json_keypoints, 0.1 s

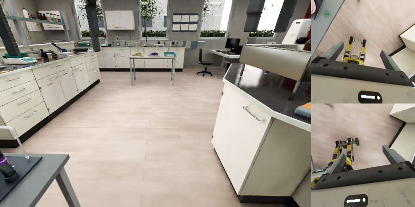R 281 -406 557, 0 0 -100, 0 -100 0, 110. L 425 -32 523, 0 0 -100, 0 -100 0, 110. Base. Head -30 26. Camera 118 -47 539, 77 -45 -44, -50 -86 0
{"right": {"points": [281.3, -406.6, 676.8, 281.5, -341.5, 556.9, 281.5, -471.5, 556.7]}, "left": {"points": [425.0, -32.2, 643.0, 425.4, -97.3, 523.1, 425.3, 32.7, 523.0]}, "base": [0.0, 0.0, 0.000], "head": [-0.528, 0.460]}

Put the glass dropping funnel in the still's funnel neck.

{"right": {"points": [283.2, -404.9, 677.0, 283.2, -339.9, 557.0, 283.2, -469.9, 557.0]}, "left": {"points": [426.2, -31.4, 642.4, 426.3, -96.5, 522.5, 426.3, 33.5, 522.4]}, "base": [52.9, 2.0, 0.095]}
